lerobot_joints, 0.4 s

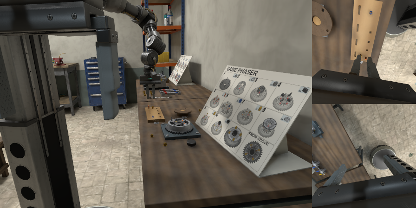R joints 121 73 -132 130 -75 -1 -131, 349 -451 296, 0 0 -100, -100 -9 0, 110. L joints 66 69 -119 124 -48 -34 -123, 258 410 92, 0 1 -100, -98 -21 0, 19. Torso joints 887. Base. Camera 493 -627 352, -19 94 -27, 98 19 -3
{"right_j1.pos": 121.1, "right_j2.pos": 72.9, "right_j3.pos": -132.5, "right_j4.pos": 130.0, "right_j5.pos": -74.9, "right_j6.pos": -1.0, "right_j7.pos": -131.4, "right_grip.pos": 100, "left_j1.pos": 65.6, "left_j2.pos": 68.8, "left_j3.pos": -119.1, "left_j4.pos": 124.2, "left_j5.pos": -47.8, "left_j6.pos": -34.2, "left_j7.pos": -123.3, "left_grip.pos": 17, "t1.pos": 887.3, "forward.pos": 0.0, "left.pos": 0.0, "turn_left.pos": 0.0}

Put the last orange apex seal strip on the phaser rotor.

{"right_j1.pos": 121.1, "right_j2.pos": 72.9, "right_j3.pos": -132.5, "right_j4.pos": 130.0, "right_j5.pos": -74.9, "right_j6.pos": -1.0, "right_j7.pos": -131.4, "right_grip.pos": 100, "left_j1.pos": 59.4, "left_j2.pos": 72.1, "left_j3.pos": -119.8, "left_j4.pos": 119.5, "left_j5.pos": -37.8, "left_j6.pos": -33.7, "left_j7.pos": -129.8, "left_grip.pos": 17, "t1.pos": 887.3, "forward.pos": 0.1, "left.pos": 0.0, "turn_left.pos": 0.0}
